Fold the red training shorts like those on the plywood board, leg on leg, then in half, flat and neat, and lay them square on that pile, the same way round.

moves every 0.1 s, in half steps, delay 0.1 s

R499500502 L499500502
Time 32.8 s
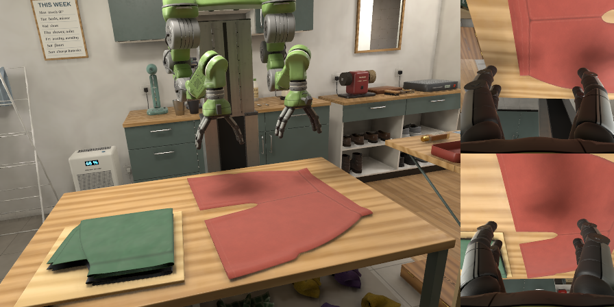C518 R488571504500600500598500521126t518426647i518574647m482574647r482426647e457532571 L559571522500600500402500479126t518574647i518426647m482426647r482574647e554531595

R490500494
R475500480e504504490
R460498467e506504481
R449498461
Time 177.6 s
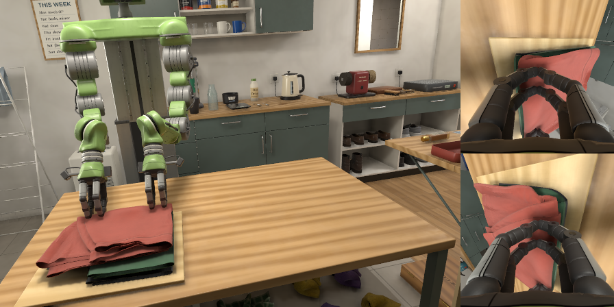C518 R396603449508585448486553584000t518497646i518507647m482504645r482494645e362569551 L441603457508585448514447416000t518505645i518496645m482495645r482505645e441571564

R500462503t500437504i500562502m500561504r500444506 L500460503t500560504i500439504m500444506r500561504
R499462504502500501500t500439501i500558502m500566501r500443503 L499462504503500500500t500562500i500434501m500443503r500565501
R498466506503500500500t500460494i500547493m500548494r500453494 L500466506i500452494m500449493r500548494
R496468505503500500500t500481494i500522494m500523494 L502470504t500518495m500473493r500522494
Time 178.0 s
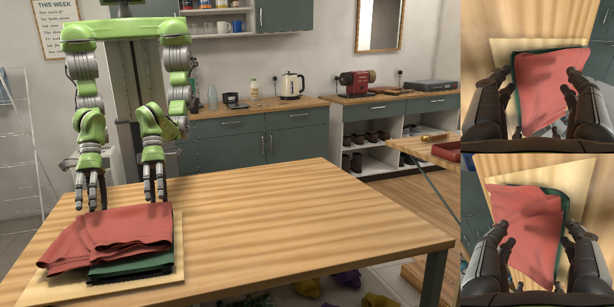C518 R396596449508585448486552584104t518438651i518558652m482560651r482444652e362567550 L441595457508585448514448416108t518564650i518440651m482444652r482560651e441569562

R495474506t500490496 L502474507503500500500m500487496
R495476509504500501500m500503499 L501476511504500501500
R492480515507500501500 L504478517506500502500
R490480518t500501500 L504480522506500502500
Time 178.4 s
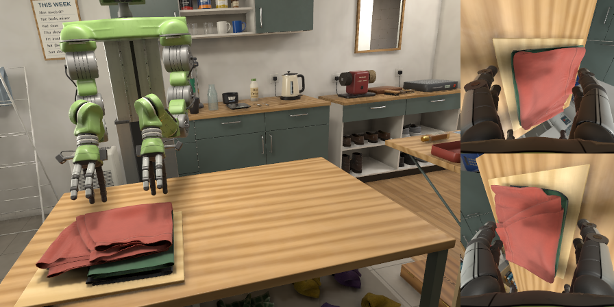C518 R394590450508587451486550585126t518425646i518574647m482574647r482427647e362564548 L441590459508586450514450415126t518575647i518427647m482425647r482574647e441567560

R489482522504500501500r500499500 L503482524506500500500t501499500
R487482523506500502500 L503482527506500500500
R486484525507500501500 L503482530506500500500
R486484525506500500500 L505486531506500500500
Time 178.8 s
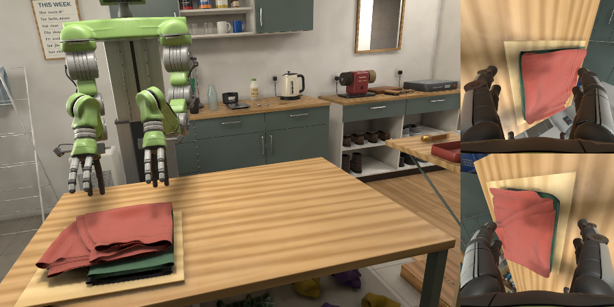C518 R392587455507589454485546587126t518426646i518574647m482574647r482426647e362563549 L442587464507589454514453413126t519574647i518427647m482425647r482574647e442566561

R486486525504500501500 L503488530506500502500
R488490526506500502500 L503490530506500502500
R487492523506500502500 L503490527506500500500
R490494520506500500500 L504492525506500500500
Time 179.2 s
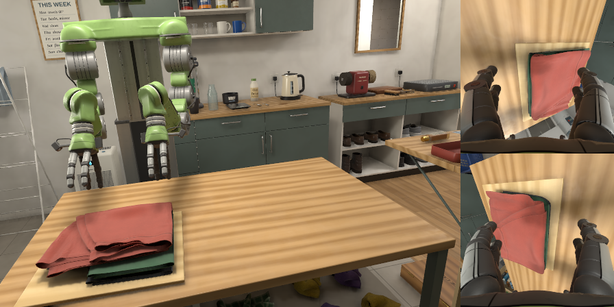C518 R389585460507590458485543589126t518426646i518574647m482574647r482426647e360562551 L443584470506590457515457411126t519574647i518427647m482425647r482574647e442566563

R491494519506500500500 L503494521504500501500
R491496516504500501500 L501496520504500501500
R491496516 L503498518504500501500
R491496516504500501500 L503496518
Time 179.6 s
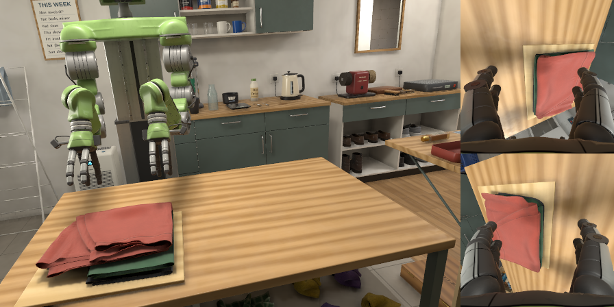C518 R387584464507592461485540590126t518426646i518574647m482574647r482426647e359562553 L443583475506592461515460409126t519574647i518427647m482425647r482574647e443566566

R491496516 L503498518503500500500
R492496515 L503496518503500500500
R492498515503500500500 L504496517504500501500
R492498515504500501500 L504498517
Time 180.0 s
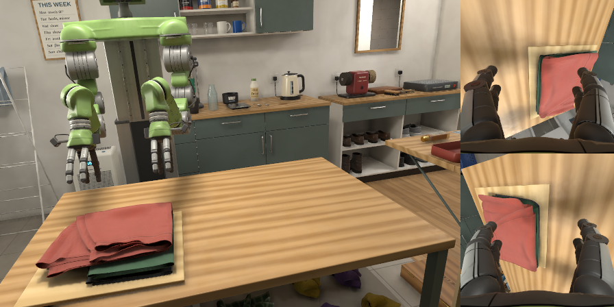C518 R385583467506592462485538591126t518426646i518574647m482574647r482426647e358562554 L444583478506592462515462409126t519574647i518427647m482425647r482574647e443566567

R492498515504500501500 L502498515503500500500
R494498513 L502498515503500500500
R494496513503500500500 L502498515504500501500
R494496513504500501500 L502498515504500501500
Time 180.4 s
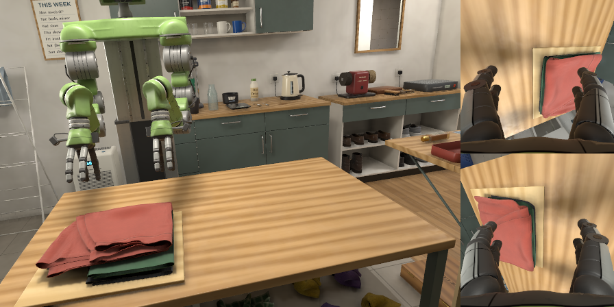C518 R383583470506593465485536592126t518426646i518574647m482574647r482426647e357561556 L445583482505594465515465408126t519574647i518427647m482425647r482574647e443566569

R494498513 L501498514503500500500
R495500512503500500500 L501498514503500500500
R495498512503500500500 L502496513503500500500
R495498512504500501500 L502498513504500501500
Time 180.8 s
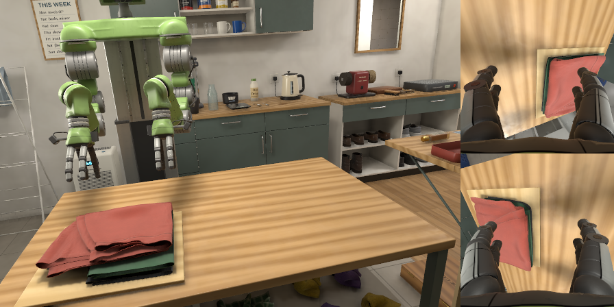C518 R382583472506594467485533593126t518426646i518574647m482574647r482426647e357561557 L445583484505594467515466407126t519574647i518427647m482425647r482574647e444565570

R496498510 L502498510
R496498507502500501500 L502498510503500500500
R498498506502500501500
hold
